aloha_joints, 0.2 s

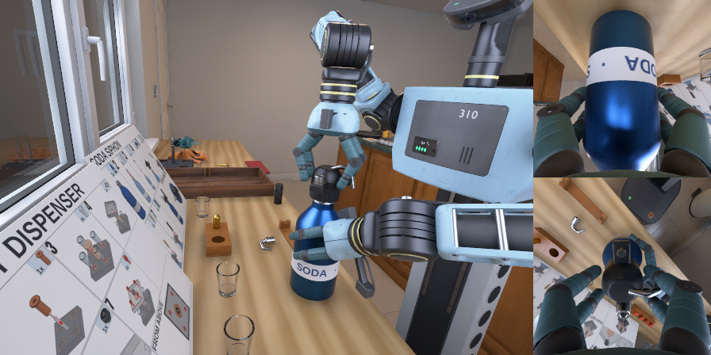R joints 134 9 -122 90 -44 73 117, 443 -5 1108, 1 1 -100, -56 83 0, 54, tips 19 -35 131, 19 36 131, -19 34 131, -19 -34 131. L joints 84 46 -104 103 -44 36 19, 440 0 970, -6 -82 -57, 100 -8 1, 84, tips 19 49 131, 19 -51 132, -19 -51 132, -19 51 132. Torso joints 727. Base. Camera 758 378 1253, -43 -85 -31, -90 43 7
[1.471, 0.800, -1.819, 1.795, -0.770, 0.635, 0.333, 0.75, 0.019, 0.049, 0.131, 0.019, -0.051, 0.132, -0.019, -0.051, 0.132, -0.019, 0.051, 0.132, 2.340, 0.161, -2.128, 1.566, -0.773, 1.277, 2.037, 0.48, 0.019, -0.035, 0.131, 0.019, 0.036, 0.131, -0.019, 0.034, 0.131, -0.019, -0.034, 0.131, 0.727, 0.000, 0.000, 0.000]

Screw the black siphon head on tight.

[1.464, 0.795, -1.818, 1.782, -0.765, 0.641, 0.329, 0.62, 0.019, 0.003, 0.122, 0.018, 0.015, 0.109, -0.020, 0.020, 0.107, -0.020, -0.016, 0.109, 2.368, 0.167, -2.082, 1.500, -0.746, 1.379, 1.961, 0.47, 0.019, -0.035, 0.131, 0.019, 0.034, 0.131, -0.019, 0.035, 0.131, -0.019, -0.035, 0.131, 0.726, 0.000, 0.000, 0.000]
